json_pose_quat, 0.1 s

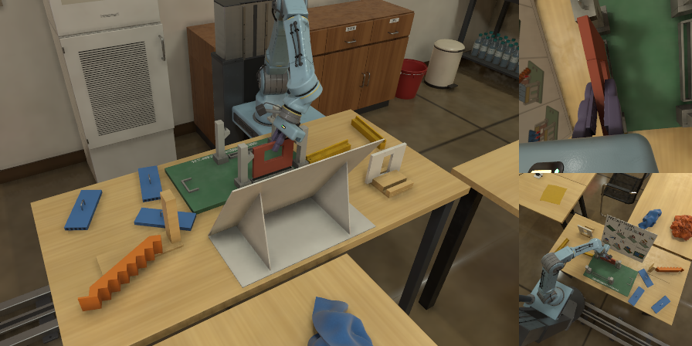R 520 -292 127, 0 -51 -86, -100 0 -1, 9. Base. Camera 1393 -872 809, -68 42 -60, 51 86 2
{"arm": {"position": [0.520, -0.292, 0.127], "rotation": [0.183, 0.680, -0.685, 0.187], "gripper": 0.009}, "base": [0.000, 0.000, 0.000]}

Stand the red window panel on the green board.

{"arm": {"position": [0.520, -0.292, 0.122], "gripper": 0.000}}
